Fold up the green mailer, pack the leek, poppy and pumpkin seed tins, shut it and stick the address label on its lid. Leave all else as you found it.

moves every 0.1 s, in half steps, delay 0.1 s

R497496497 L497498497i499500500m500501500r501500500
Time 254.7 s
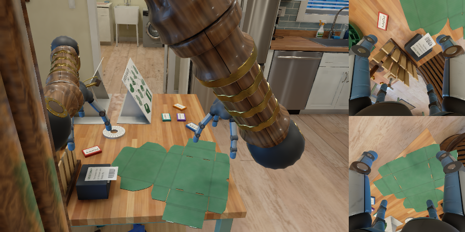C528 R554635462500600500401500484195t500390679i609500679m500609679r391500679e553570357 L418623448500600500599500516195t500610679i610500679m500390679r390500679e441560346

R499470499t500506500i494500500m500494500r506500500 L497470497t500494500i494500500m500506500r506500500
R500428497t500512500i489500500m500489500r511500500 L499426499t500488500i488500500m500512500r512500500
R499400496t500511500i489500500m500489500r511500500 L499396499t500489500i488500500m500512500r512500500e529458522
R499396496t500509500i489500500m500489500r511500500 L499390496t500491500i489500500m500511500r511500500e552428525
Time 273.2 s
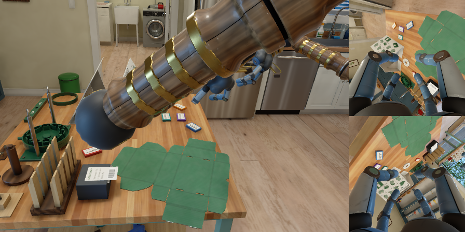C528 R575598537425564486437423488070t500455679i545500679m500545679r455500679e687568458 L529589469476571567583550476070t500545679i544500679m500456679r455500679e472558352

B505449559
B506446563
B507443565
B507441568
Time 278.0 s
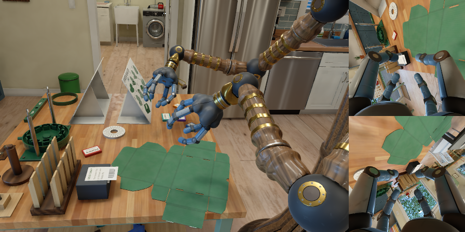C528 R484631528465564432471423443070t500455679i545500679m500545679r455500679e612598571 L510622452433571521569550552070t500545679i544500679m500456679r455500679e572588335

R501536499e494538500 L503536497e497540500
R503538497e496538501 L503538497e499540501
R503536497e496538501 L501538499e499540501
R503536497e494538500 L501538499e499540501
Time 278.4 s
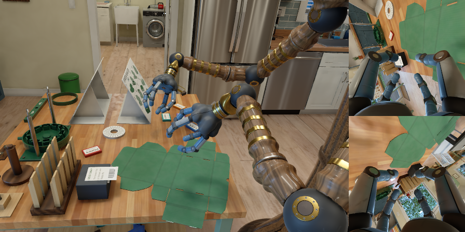C528 R484640529465564432471423443070t500455679i545500679m500545679r455500679e612607571 L510630452433571521569550552070t500545679i544500679m500456679r455500679e572597335

R503538497e494538500 L503540497e499540501
R501540499e494538500 L503540497e500540500
R501538499e494538500 L501538499e499540501
R503532497e494536503 L501532499e496538501
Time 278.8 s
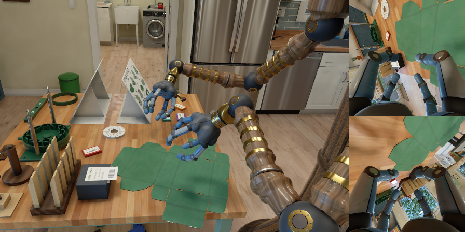C528 R484650529465564432471423443070t500455679i545500679m500545679r455500679e612618571 L510640452433571521569550552070t500545679i544500679m500456679r455500679e572609335

R503522497e494532506 L503524497e493532501
R501510499e494518503 L503512497e494518500
hold
hold
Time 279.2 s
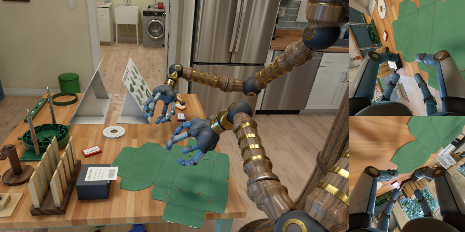C528 R484653529465564432471423443070t500455679i545500679m500545679r455500679e612623572 L510644452433571521569550552070t500545679i544500679m500456679r455500679e571613335

hold
hold
hold
B493501500
B482504500
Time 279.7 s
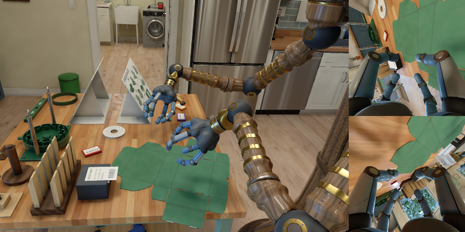C528 R484653529465564432471423443070t500455679i545500679m500545679r455500679e612623572 L510644452433571521569550552070t500545679i544500679m500456679r455500679e571613335

B473505500
B476504500
hold
hold
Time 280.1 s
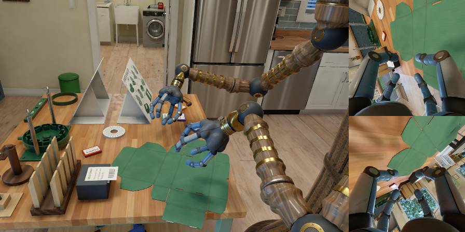C528 R494652526465564432472423442070t500455679i545500679m500545679r455500679e621623570 L520643449432571521569550552070t500545679i544500679m500456679r455500679e581613333

hold
hold
hold
hold
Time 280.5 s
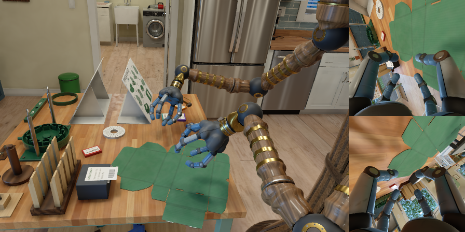C528 R492654527466564432471423443070t500455679i545500679m500545679r455500679e620623570 L518645450433571521569550552070t500545679i544500679m500456679r455500679e581613333

hold
R501500499
hold
hold
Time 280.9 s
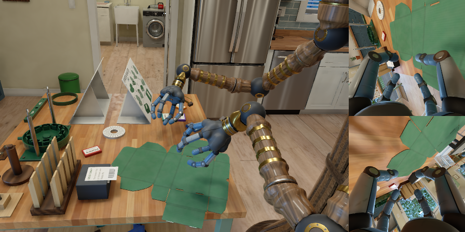C528 R494653526465564432471423442070t500455679i545500679m500545679r455500679e621623570 L520644449433571521569550552070t500545679i544500679m500456679r455500679e581613333

R480524488497504503500 L469516516500498500500
R459548478494506503500 L436532537e474504545
R455560474494506503500 L423540547500498500500e467500555
R464558480496506504500 L421538545501496501500e467498555
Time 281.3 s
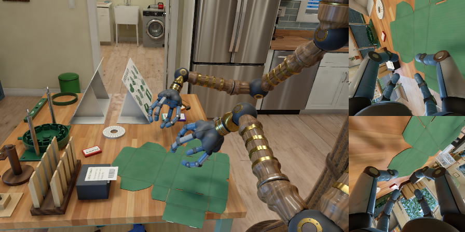C528 R489658524464562431471422445070t500455679i545500679m500545679r455500679e618624567 L513648453433571520569550553070t500545679i544500679m500456679r455500679e578614338

R480554483 L424538545e469498555
R493546487 L426538544501498501500e469496558
R500526492 L426536544501498501500e469492560
R501508496500502500500 L423538544501498501500e469490563
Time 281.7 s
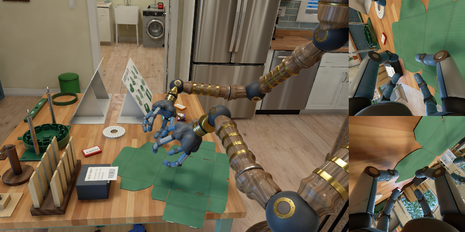C528 R483671521461560430471420447070t500455679i545500679m500545679r455500679e615626562 L495657464432571518567550554070t500545679i544500679m500456679r455500679e571613351

L423538544501498501500e469486566
L426540544501498501500e473486567
L437552536503498503500e483494563
L456564526e493504554
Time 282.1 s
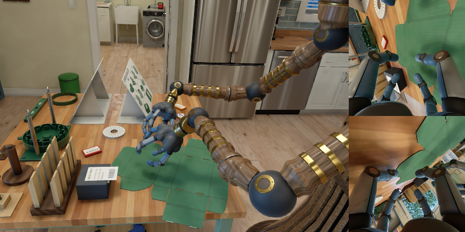C528 R483672521461560430470420448070t500455679i545500679m500545679r455500679e615626562 L476667475432571516566550556070t500545679i544500679m500456679r455500679e564610369

L479560512501500501500e502510537
L496546501e508512520
L503526497e506508509
Lt500505502
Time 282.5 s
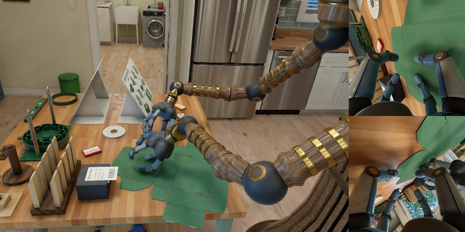C528 R483672521461560430471420448070t500455679i545500679m500545679r455500679e615626562 L471677478431571517565550557064t500539677i544500679m500456679r458497678e564611373

L500518494500500500500t500508503r496504502
Lt500509504r496506502
Lt500511504r495506502
Lt500512504r494507502
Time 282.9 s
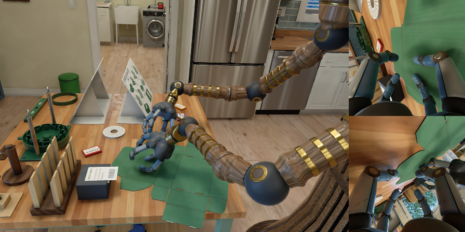C528 R483672520461560430470420448070t500455679i545500679m500545679r455500679e615626562 L472677478432571517565549557063t500538677i544500679m500456679r459496677e564612373

R500498500 Lt500513505r493508503
Lt500514505r493509503
R500498500 Lt500515505r492509503
Lt500516505r491509503
Lt500517505r490509503
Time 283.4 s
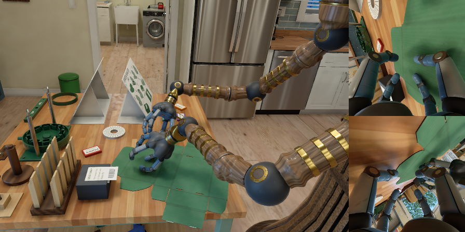C528 R483672521461560430470420448070t500455679i545500679m500545679r455500679e614626562 L471677478432571518566549557065t500540677i544500679m500456679r459498678e564611373

Lt500517505r490509503
R501504496 Lt500518505r489510503
R500516492 Lt500518505r489510502
R499518487 Lt500519505r488510502
R497508483 Lt500519505r487509502
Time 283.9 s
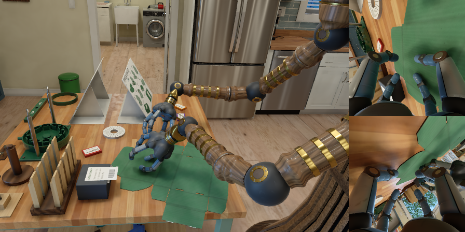C528 R483674520461560430471420448070t500455679i545500679m500545679r455500679e614627561 L471677478432571518566549557066t500541678i544500679m500456679r458499678e564611372

R497500480 Lt500520505
R496500479 Lt500520505r486509503
R497490483493500504500t500499501 Lt500521505
R503474489480500511500 Lt500522505r485509503
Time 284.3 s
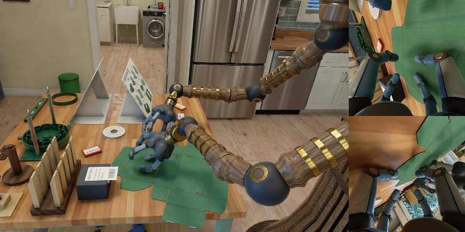C528 R482674518461561431470420447070t500455678i545500679m500545679r455500679e614627560 L471677478432571518566549557067t500542678i544500679m500456679r458500678e564611372

R502460487480500511500
R496454473491500503500t500506499e500498503 Lr484509503
R491458456507500493500t500508499 Lt500522505
R485468442519498488500t500508499 Lr484508503
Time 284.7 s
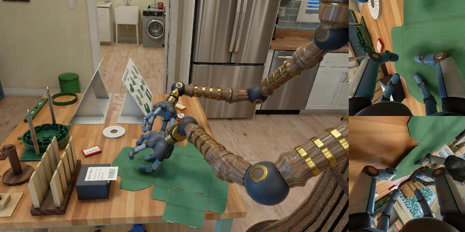C528 R482667517458554427474416453075t500450680i545500679m500545679r455500679e616628560 L471677478432571517566550557067t500542678i544500679m500456679r458501678e564611372

R484478438524498485500t500506499 Lr483508503
R483490442527500485500t500500501
R487496457521500488500 Lr482507504
Rt500493503
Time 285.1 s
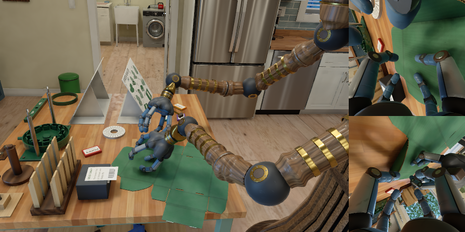C528 R479661507465571439465430438062t500463677i545500679m500545679r455500679e606621564 L471676477431571518566550557068t500543678i544500679m500456679r458502678e564611372

Rt500492503 Lr481506504
Rt500491503
Rt500490503 Lr480505504
Rt500489503
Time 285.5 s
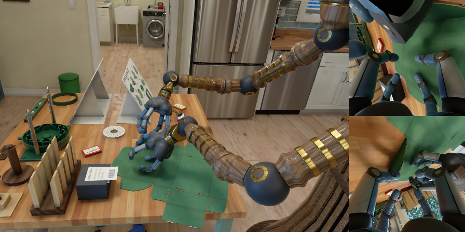C528 R479661505467575442463433435064t500461677i545500679m500545679r455500679e604619564 L471676478431571517566550557068t500543678i544500679m500456679r458501678e564611372

R507496518497496500500t500488503 Lr479505504
R516480557493488501500t500488503e509484527
R519476568489492497500e509482530 Lr478504504
R516482551487506487500t500503499e503486517 Lt500520505
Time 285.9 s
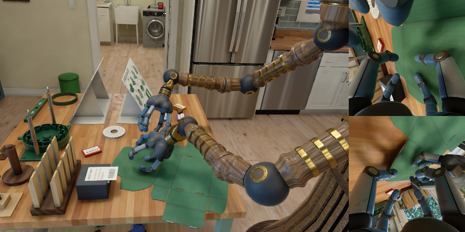C528 R480659510470573439466432435075t500450680i545500679m500545679r455500679e605617567 L471676478432571517566549557068t500543678i544500679m500456679r458501678e564611372

R510496524489516480500t500506499e497492506 Lr477504504
R503502509490522476500t500506499
R500506503492524474500 L513500496r476504504
R501506501493524476500 L527464493r476503504e502498484
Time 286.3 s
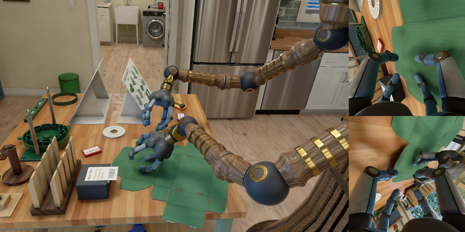C528 R482658518473572436448433447070t500455679i545500679m500545679r455500679e605616569 L471676477431571517566550557069t500544679i544500679m500456679r455501679e564611372

R504506501492524477500 L552452491501500504500t500515503e510506470
R506504500492524477500 L578458486503500509500t500496499i498500500m500502500r501499499e526522464
R506502500492522477500 L595476483501498510500t500479494i489500496m500511496r524497494e539534462
R503504500493522476500 L601490483501498510500t500468490i477500491m500524491r540497488e544538468
